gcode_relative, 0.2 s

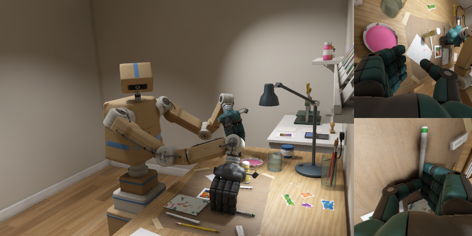R 704 -334 7, -2 -46 -89, -1 -89 46, 1, tips 0 10 167, 43 37 184, 14 37 184, -14 37 184, -43 37 184. L 588 145 159, 33 -59 -74, -7 -80 60, 38, tips 0 33 180, 43 -30 184, 14 -30 184, -14 -30 184, -43 -30 184. Camera 1073 -1379 622, -47 86 -20, 88 47 -6

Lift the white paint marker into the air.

T1 G91 G1 X0.0 Y0.0 Z0.0 A0.0 B0.0 C0.0 S0.2
T1 M100 (thumb) 0.0 -2.6 0.9
T1 M100 (index) 0.0 -1.0 0.0
T1 M100 (middle) 0.0 -1.0 0.0
T1 M100 (ring) 0.0 -1.0 0.0
T1 M100 (little) 0.0 -1.0 0.0
T2 G91 G1 X0.0 Y0.0 Z0.0 A0.0 B0.0 C0.0 S38.2
